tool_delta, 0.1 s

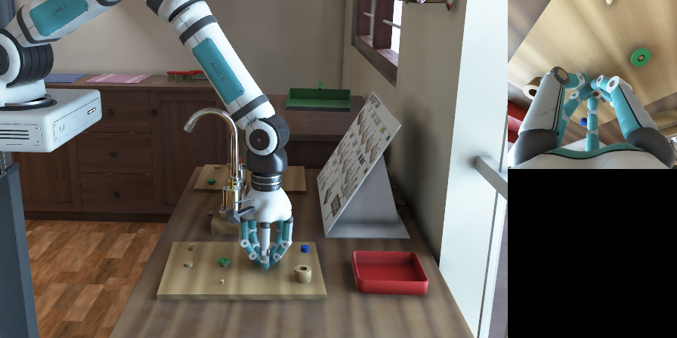R 24 521 1075, 0 100 0, 6 0 100, 31, tips 0 -23 146, 10 -4 146, 14 19 146, -13 19 145, -10 -3 146. Base. Camera 1352, 0 30 95, 100 0 0

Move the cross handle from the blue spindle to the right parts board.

R501501503501499500485t500513493i484506489m490482489r508485491l518506487 B500500500
